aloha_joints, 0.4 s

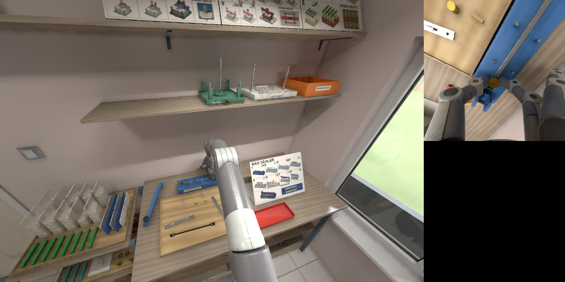R joints 6 62 -1 58 -18 70 -55, 775 -87 87, 0 1 -100, 88 47 1, 19, tips 0 -23 175, 30 116 164, 0 19 177, -30 118 162. Torso joints 794. Base. Camera 26 131 885, 81 -25 -53, -29 -96 0
[0.113, 1.079, -0.020, 1.019, -0.309, 1.222, -0.965, 0.12, 0.000, -0.023, 0.175, 0.030, 0.116, 0.164, 0.000, 0.019, 0.177, -0.030, 0.118, 0.162, 0.794, 0.000, 0.000, 0.000]

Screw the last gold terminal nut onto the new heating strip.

[0.029, 1.094, -0.193, 1.006, -0.141, 1.246, -0.214, 0.02, 0.000, -0.009, 0.171, 0.030, 0.109, 0.170, 0.000, -0.001, 0.169, -0.030, 0.105, 0.171, 0.794, 0.000, 0.000, -0.001]
